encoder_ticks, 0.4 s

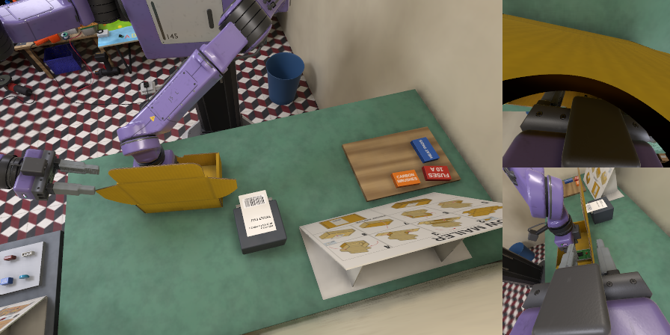R joints 108 51 63 70 17 -87 -66, 593 -209 231, -1 91 -42, 100 1 0, 39. L joints 112 -14 48 61 -23 -76 78, 524 -95 66, 0 0 -100, 1 -100 0, 69. Torso joints 697. Camera 873 140 779, -46 1 -89, 6 100 -2
3274,2632,2763,2846,2236,1056,1294,39,3322,1887,2599,2743,1788,1180,2937,69,697

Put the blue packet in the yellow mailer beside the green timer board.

3275,2632,2763,2847,2236,1057,1295,39,3457,2025,2613,2947,1796,1191,2957,69,697
